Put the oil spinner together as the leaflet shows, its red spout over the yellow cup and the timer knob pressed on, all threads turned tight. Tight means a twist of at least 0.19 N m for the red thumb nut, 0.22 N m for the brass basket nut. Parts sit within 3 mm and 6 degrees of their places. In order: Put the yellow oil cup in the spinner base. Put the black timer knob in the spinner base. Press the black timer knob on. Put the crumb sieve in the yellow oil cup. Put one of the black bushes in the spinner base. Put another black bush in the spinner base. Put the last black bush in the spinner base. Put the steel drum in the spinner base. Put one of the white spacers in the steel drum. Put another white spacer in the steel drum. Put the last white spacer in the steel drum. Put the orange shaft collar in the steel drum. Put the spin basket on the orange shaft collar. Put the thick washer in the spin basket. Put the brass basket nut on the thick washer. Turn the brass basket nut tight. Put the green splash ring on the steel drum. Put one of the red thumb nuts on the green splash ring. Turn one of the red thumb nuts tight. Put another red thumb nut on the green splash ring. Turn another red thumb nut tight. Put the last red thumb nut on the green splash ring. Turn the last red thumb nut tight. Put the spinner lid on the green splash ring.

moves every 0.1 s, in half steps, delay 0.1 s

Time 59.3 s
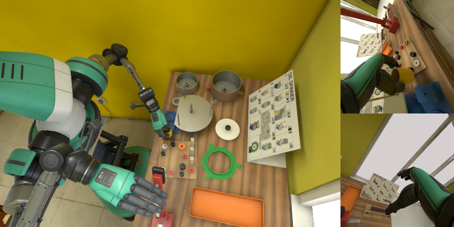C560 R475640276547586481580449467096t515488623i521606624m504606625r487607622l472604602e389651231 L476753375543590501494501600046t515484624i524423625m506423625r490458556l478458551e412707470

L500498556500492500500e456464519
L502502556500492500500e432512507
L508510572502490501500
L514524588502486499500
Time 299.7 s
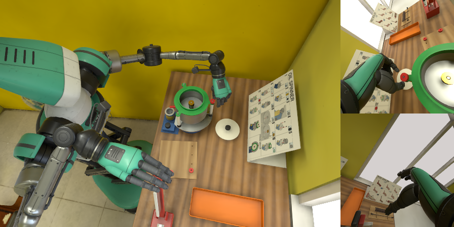C560 R478640289547586481580449467096t515488623i521606624m504606625r487607622l472604602e392651244 L541725394500600500477500597018t515476625i515431626m506457574r490460566l479461560e464697449

L463498524t500499500
L453498498t501501500
L447500497t502501500i501504499
L460500488i502508499
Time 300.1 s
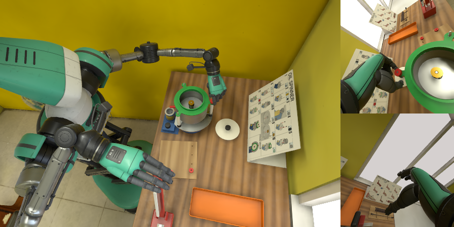C560 R479640289547586481580449467096t515488623i521606624m504606625r487607622l472604602e392651244 L534725398501600500477500597019t514474624i514424626m506457574r490460566l479461560e460699456

L488500460i502510498
L517500451i500505499
L537500476i499500500
L545500501
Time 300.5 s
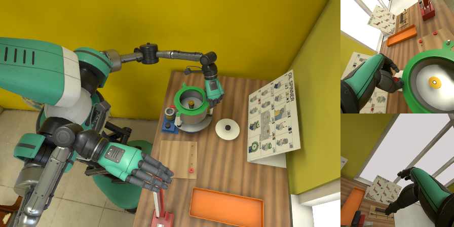C560 R478640289547586481580449467096t515488623i521606624m504606625r487607622l472604602e392651244 L533725392500600500477500597015t515475624i515433625m506457574r490460566l479461560e460700455

L549500502
L538500514t493496499
L514500541t493492499
L486500548t496493499e478498544
